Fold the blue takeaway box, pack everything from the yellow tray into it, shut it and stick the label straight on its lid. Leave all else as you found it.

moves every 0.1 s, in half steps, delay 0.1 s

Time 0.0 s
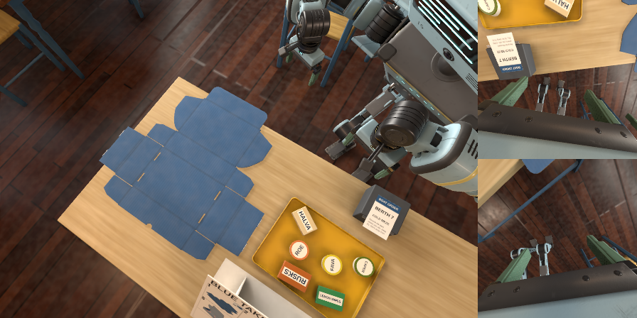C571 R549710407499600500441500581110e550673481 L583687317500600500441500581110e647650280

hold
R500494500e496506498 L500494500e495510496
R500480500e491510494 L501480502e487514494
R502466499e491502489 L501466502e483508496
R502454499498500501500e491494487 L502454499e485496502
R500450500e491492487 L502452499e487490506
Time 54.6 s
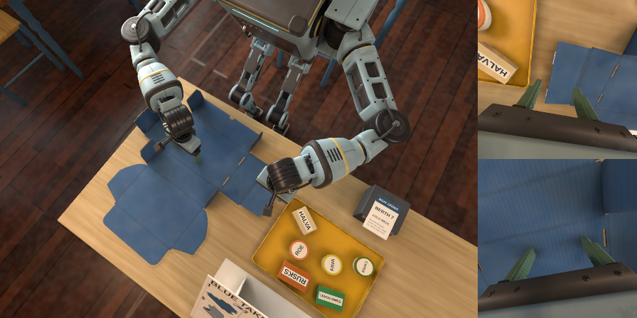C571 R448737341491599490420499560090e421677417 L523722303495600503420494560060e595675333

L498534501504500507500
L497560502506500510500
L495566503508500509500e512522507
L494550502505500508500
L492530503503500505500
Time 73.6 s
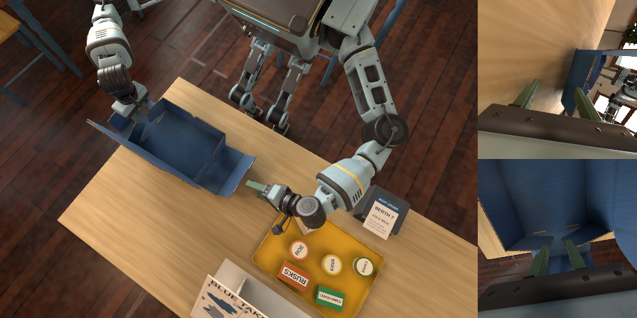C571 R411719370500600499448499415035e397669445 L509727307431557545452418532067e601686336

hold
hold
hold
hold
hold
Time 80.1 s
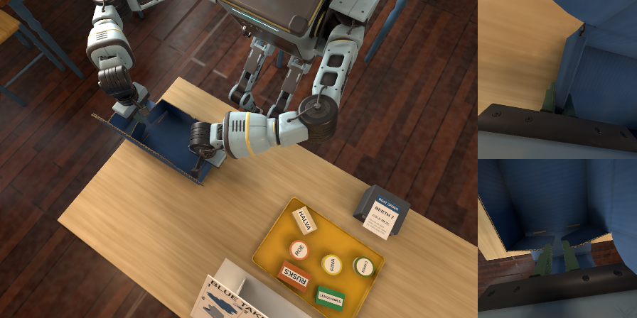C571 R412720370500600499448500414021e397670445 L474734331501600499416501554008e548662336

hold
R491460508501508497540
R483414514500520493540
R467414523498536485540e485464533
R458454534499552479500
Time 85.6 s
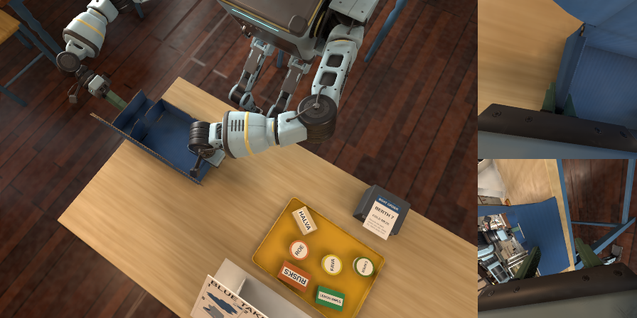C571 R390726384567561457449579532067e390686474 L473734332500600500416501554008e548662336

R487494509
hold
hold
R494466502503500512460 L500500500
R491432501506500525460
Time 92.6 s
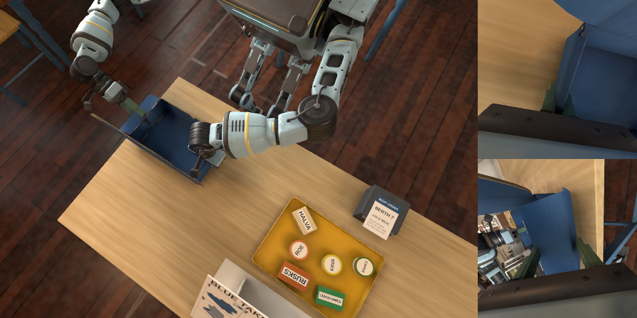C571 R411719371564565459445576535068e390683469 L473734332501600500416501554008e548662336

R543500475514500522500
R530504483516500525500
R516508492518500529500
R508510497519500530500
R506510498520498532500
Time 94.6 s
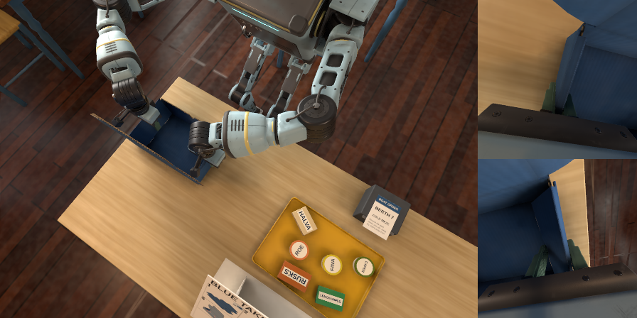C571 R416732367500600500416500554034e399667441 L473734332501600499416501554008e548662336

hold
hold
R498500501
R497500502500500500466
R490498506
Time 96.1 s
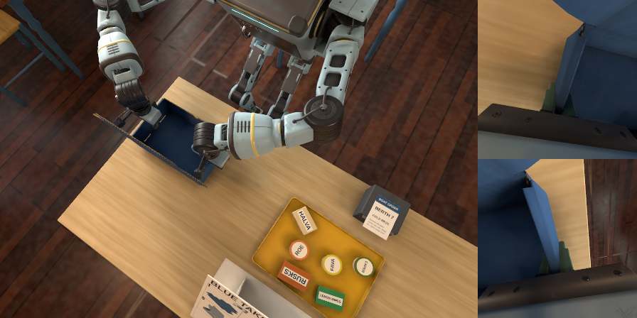C571 R419732367498600501416498555008e399667440 L477732330500600500416500555008e552661335

R542476488 L539474482e541476493
R539478487 L537478484e535478495
R525486491500498500500 L524486489e524490497
hold
hold
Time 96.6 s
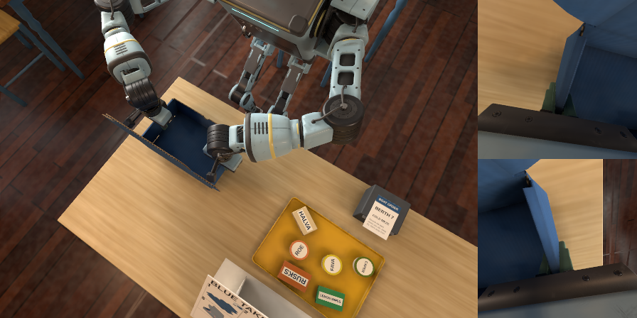C571 R428726364498600501416498555008e403664435 L486727326500600500417500555008e561657333

hold
R501500502
L502498499 B500502499
B500506497
B499510495
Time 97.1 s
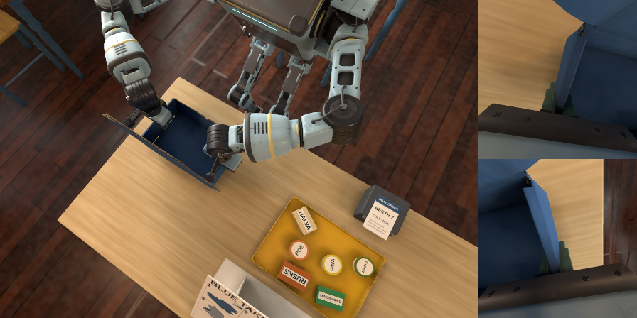C571 R428727364498600501417498555008e403664435 L486726326500600500417500555008e561658333

B499514494
B499519492
B498523490
L501500497 B498526489
B498528487
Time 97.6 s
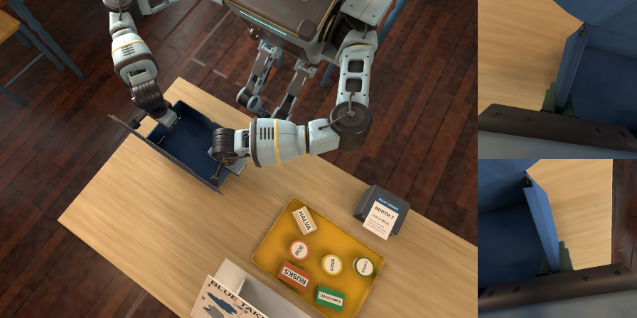C571 R433727362499600501418498558008e410664435 L490727323500600500418500558008e565657328

B498531486
B498534485
B497536484
B497537483
B497538483
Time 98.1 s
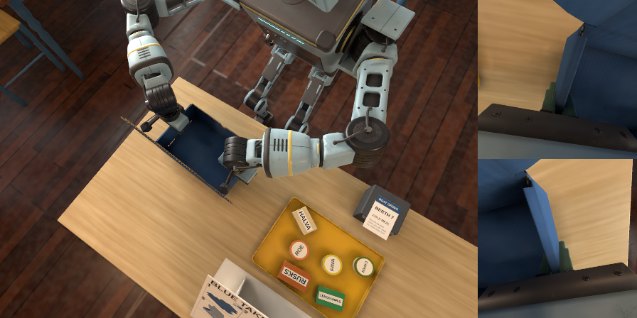C571 R443727359499600501422498562008e423664433 L498727316500600500422500562008e573657318

B498538483
B498538483
B498538483
B497537484
B497535484
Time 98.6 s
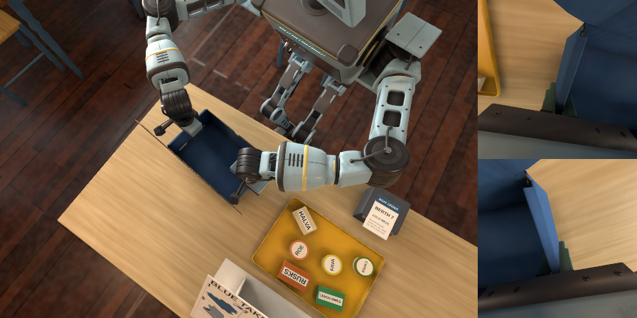C571 R454727355499600501426498567008e439664429 L507726309500600500426500567008e581657305

B498533485
B498531486
B498528488
B498525489
B499521490
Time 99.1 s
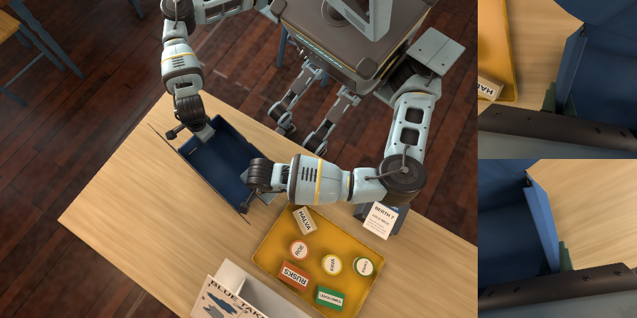C571 R464727351499600502429498571008e453664426 L513727302500600500430500571008e588657294

B499518492
B499514494
B499510496
B499505497
hold
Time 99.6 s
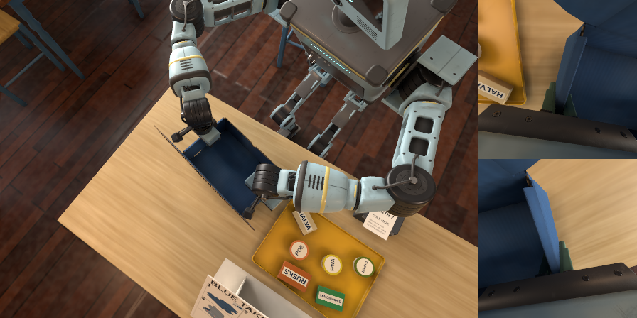C571 R468727349499600502431498572008e460664424 L516726299500600500431500573008e591657289

hold
hold
hold
hold
R500520500500500500506 L500520500500500500506
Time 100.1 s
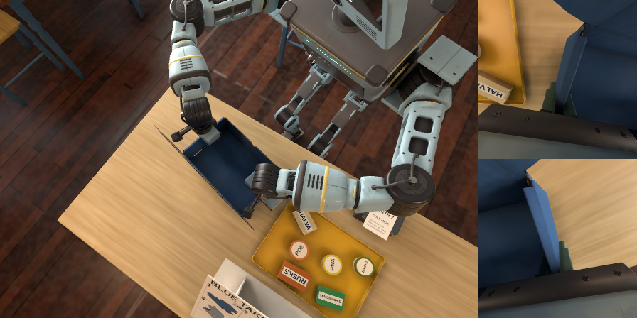C571 R468727349499600502431498573008e460664424 L516726299500600500431500573008e591657288

R500540500 L500540500
R500542500 L500542500
R500526500 L500528500
R500522500 L500522500
R500520500 L500522500
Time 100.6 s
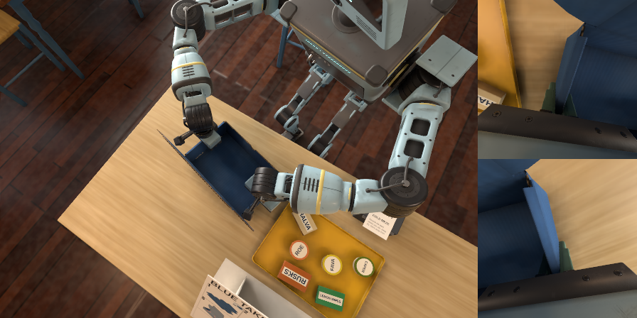C571 R468735349499600501431498573009e460668424 L516734299500600500432500573009e590662288

R500522500 L500528500
R500528500 L500534500
R500532500 L500538500
R500534500 L500540500503500501506
R500534500503500501506
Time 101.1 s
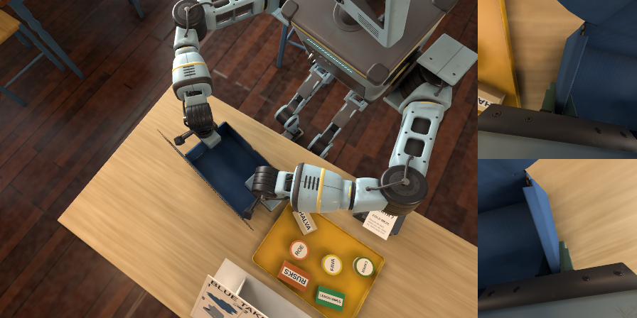C571 R468735349498600500432499573009e460670424 L516735299499600498432501573009e590662289

L501532502
R500520500 L501518502
R500510500 L501508502
R500508500
L501506502
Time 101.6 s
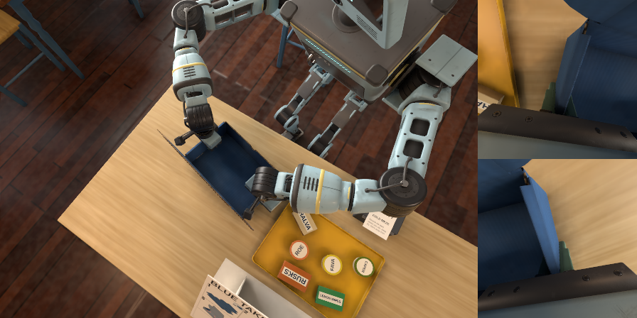C571 R468736349498600500432499573009e460670424 L516736299500600498432501573009e590663288

hold
hold
R500506500503498498519 L501506502503500498519
hold
R500504500503500501500
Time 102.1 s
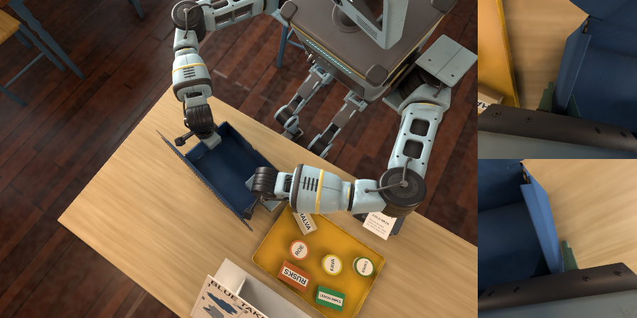C571 R468737349499600501431499572026e460670424 L516736299500600499432501573023e590663288

hold
R498476501e500480500 L500476500e503482501
R498434501e498462504 L500434500e507460503
R498402501e499450506 L500402500e509446499
R501400502e502450506 L503400501
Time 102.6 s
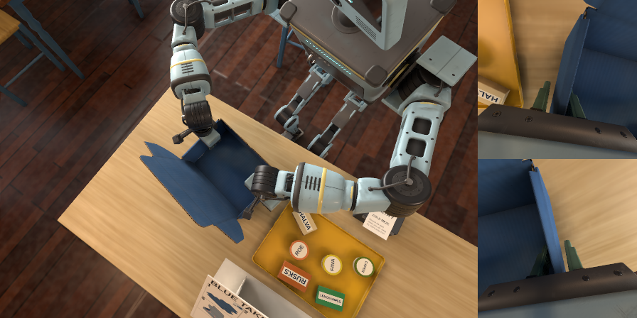C571 R468728349499600501431498573028e460666424 L516728299500600500432500573028e590659288

R494422506 L506422494
R484464515 L515462483
R483500518 L519500481
R489518512 L511518488
R491526508 L506530491
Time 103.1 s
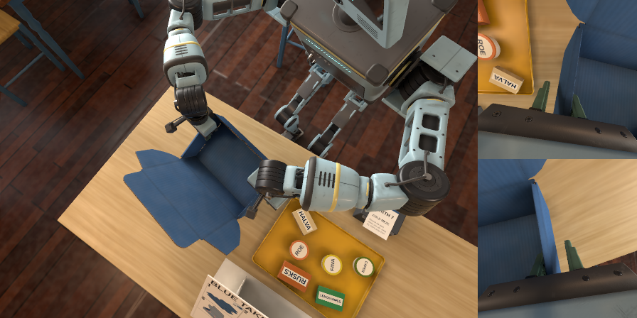C571 R466715351500600501431499572029e460659426 L518715297500600500432500573029e594652288

R490526506 L506532491
R490518506 L506530491
L506528491
L506522491
hold
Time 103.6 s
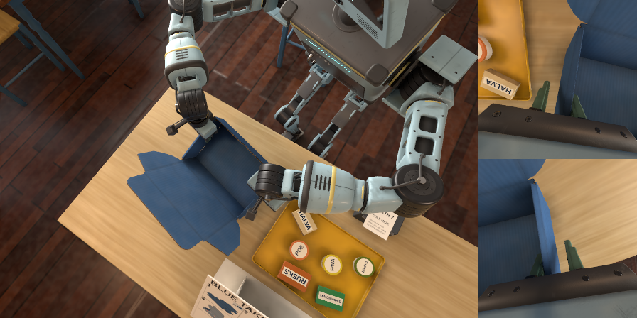C571 R466719351499600502431498573029e459661426 L518722297500600501432499573029e593655288

R493510504 L508504490
R493524504 L508488490
R493528507 L506480491
R491520508
R489508509 L505494492
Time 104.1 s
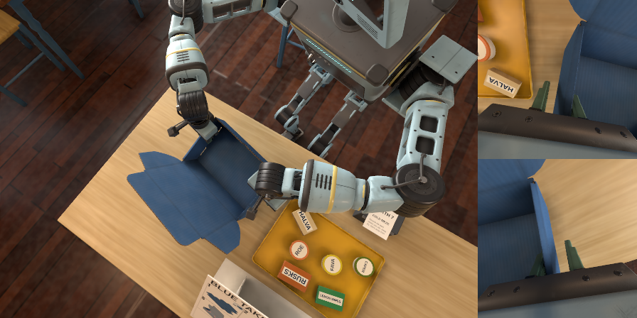C571 R466722351500600500431500572030e459663427 L518719297501600500432501573030e593654288

R488490508 L505498490
R489482509
R491490508
hold
hold
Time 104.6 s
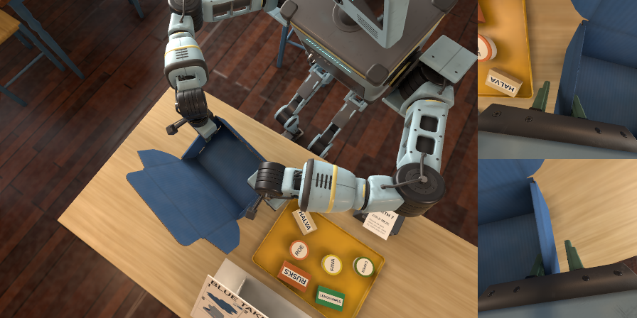C571 R466719351500600501431499573029e459662427 L518719297501600500432501573029e593654288

R495510510495500508500 L508506495494498506500
R500516514490500514500 L513512499489498512500
R503522519486500519500e488498536 L517516504483498518500
R504526521482500524500e488498541 L517520504481498522500e540494489
R505528523480500525500e487504544 L518524505477498524500
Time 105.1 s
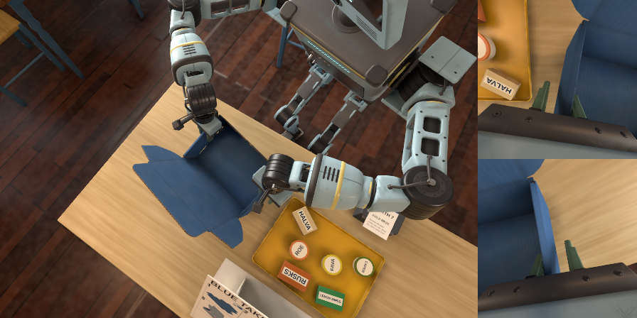C571 R468722352490599491431499573029e458661431 L520722299491599490432501573029e597654286

R503526519477502524500 L517522504477498524500
R503532519479502523500 L517528501478500521500
R501528516481500522500 L516524499480500520500
R500526514486500519500 L513522499483498518500
R497522514488500515500 L512520497488498515500
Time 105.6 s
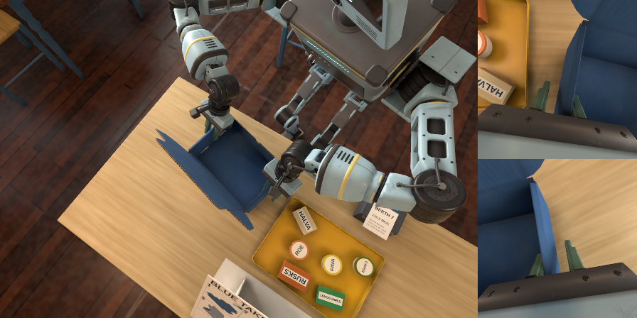C571 R470728355470591472432500573030e456664439 L522728302471591471432502573030e604655284

R496518512490500511500 L510516496490498511500
R495514510494500509500 L508512495493498507500
L507506493496498505500
hold
hold
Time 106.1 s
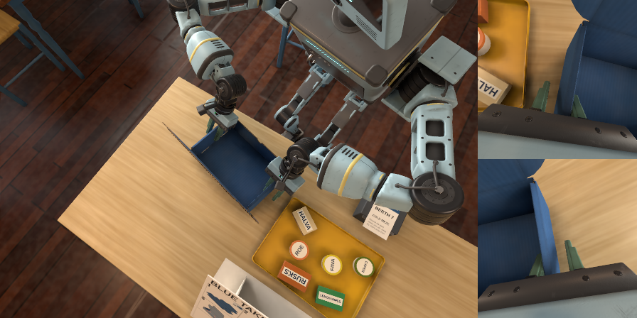C571 R471730356463587466432499573029e455667440 L523730302464587465431501573029e605657284

R499502498502498499500 L499502498503498501500
R505500490502496496500e502492489 L492500505506496498500e488494503
R507500488511496488500 L490500506512498490500
R502500492519498481500 L490500504519500481500
R498502494523500476500 L493500500524500478500
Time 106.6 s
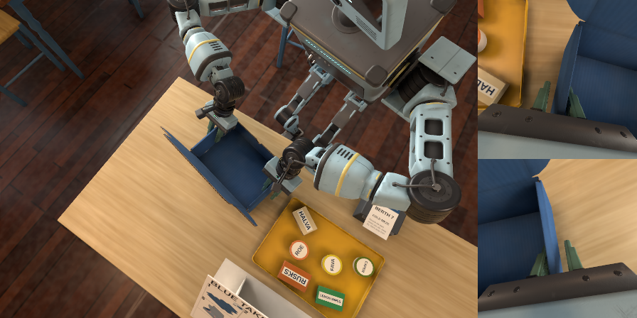C571 R472730354469591471430500572028e456666438 L522730303470591470430501572028e603656284

R498502494526500474500 L494502499527500476500
R498500494526500474500 L496502498526500474500
R497500495524500475500 L495500496526500474500
R495500496524500478500 L496500498524500478500e470504509
R496500498521500482500 L498500497519500481500
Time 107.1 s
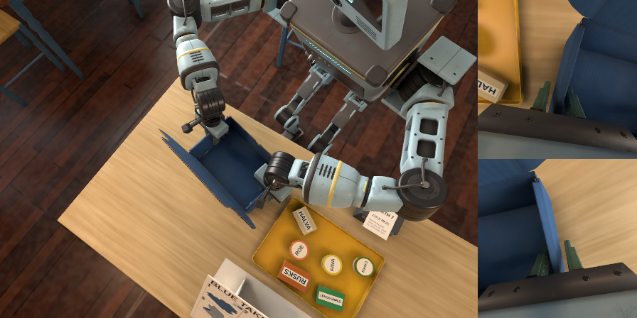C571 R471731353493599493430500572028e457666431 L520730303493600493430500572028e597657286

R499498498512500490500 L499500498511500488500
hold
L500500500
hold
hold
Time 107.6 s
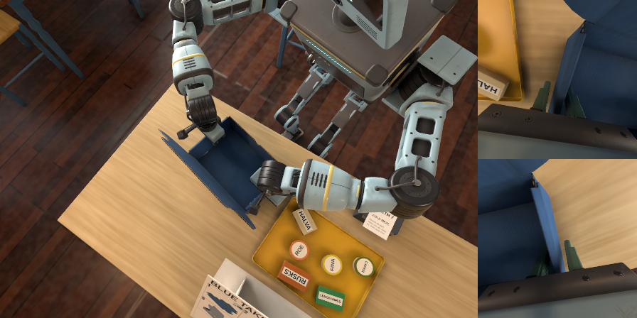C571 R471731352500600500430500572028e459666427 L520730302500600501430500572028e593658287

hold
L502500499
L503498501
hold
hold
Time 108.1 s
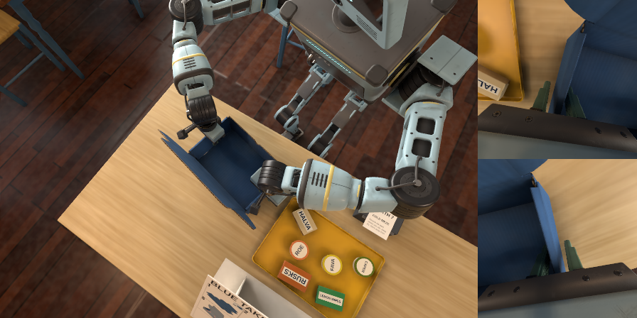C571 R471731352500600500430500572028e459666427 L520730302500600500430500572028e594658287

hold
R494502494491500508500 L493502493489500509500
R491502489481502519500 L487502487480502520500
R493502493477502524500e492490524 L488502489476502522500
R497502495476500522500e494490520 L493502493476500522500e517488494
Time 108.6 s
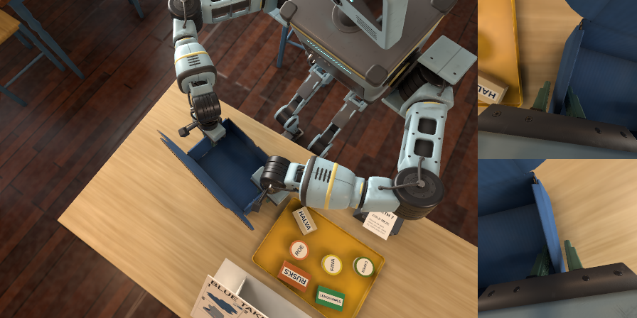C571 R470731351491599491431500572028e458666429 L518731301491599491431500572028e595657287

R495504496476500522500 L496502493477500524500
R494502494476500522500 L495500496479500523500
R496506498481500519500 L498506497481500519500
R495504496485500517500 L495504496485500517500
R496504498490500511500 L498504497489500509500
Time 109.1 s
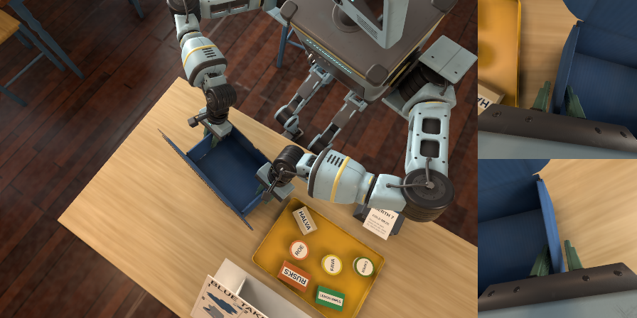C571 R469731349471592472431500572028e457665434 L517731300471592473431499572028e600656285

L499502498
hold
hold
R500500500502500499497 L500500500500500500497
hold
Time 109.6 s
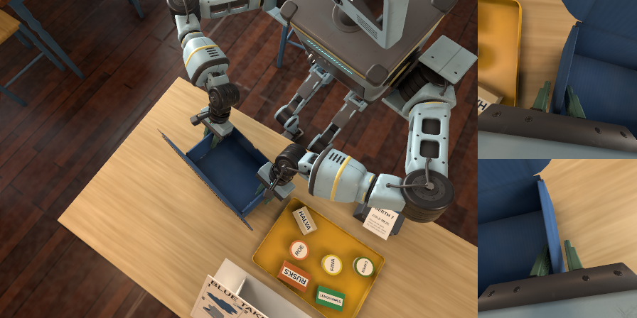C571 R468732349468590469431500572028e457666435 L517731299468590470431500572028e600657285

L502500499500500500497
R500500500500500500497
L502500499500500500497
R498500501500500500497
R498500501 L500500500500500500497
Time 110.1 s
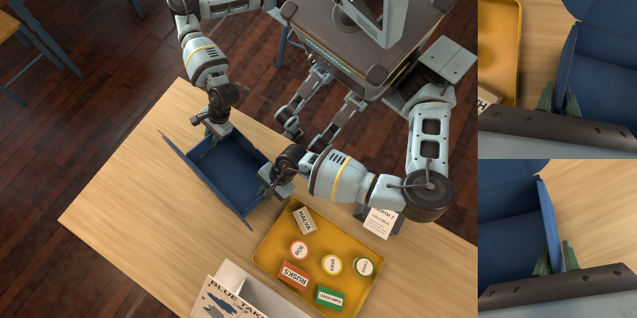C571 R468732349469590470431500572019e457666435 L517731299468590470431499572019e600657285

R498500501501500502497
L500500500500500500497
R498500501500500500497
L501500497499500498497
R498500501500500500497
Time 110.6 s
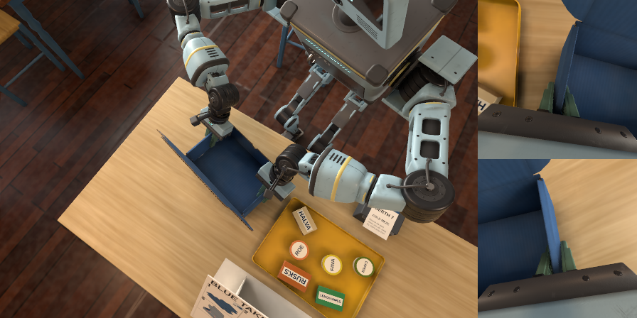C571 R468732349469590469431501572014e457666435 L516731300468590470431499573012e600657285

L501500497500500500497
R499500503501502502497
R499500503
hold
hold
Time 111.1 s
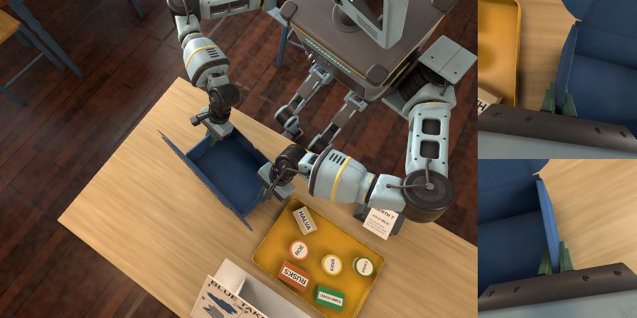C571 R468732349468590470432500573009e457666435 L517732299468590470432499573009e600657285

hold
L502498499500498500497
hold
R500504500499498498497 L501502497
R498510501500498500507 L499510498
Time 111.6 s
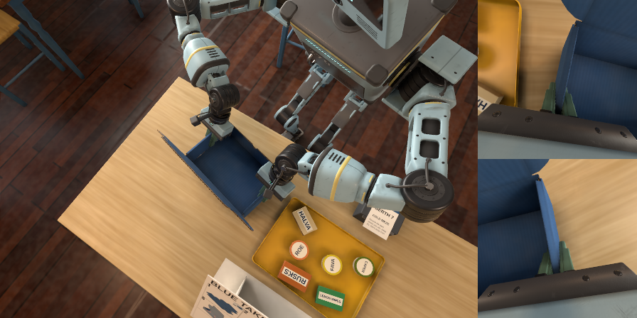C571 R468732349468590470432500573009e457666434 L517732300469590470431500573008e600657285

R499516503 L499516498
R501520502 L501520497
R501524502 L501524497e496506500
Re498506504
hold
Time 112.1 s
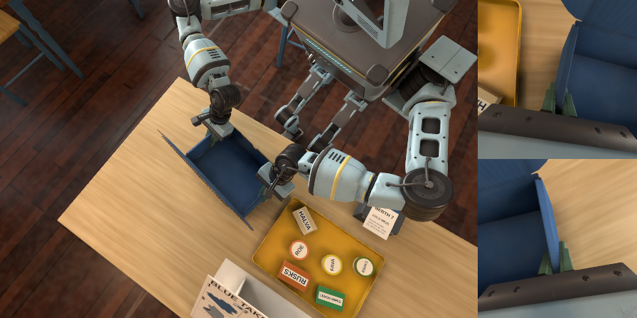C571 R468733349466589470432499573009e457667434 L517732299468590469431500573008e599657285

R500518500501498497500
hold
hold
R500512500 L501514497
R501506502 L501508497
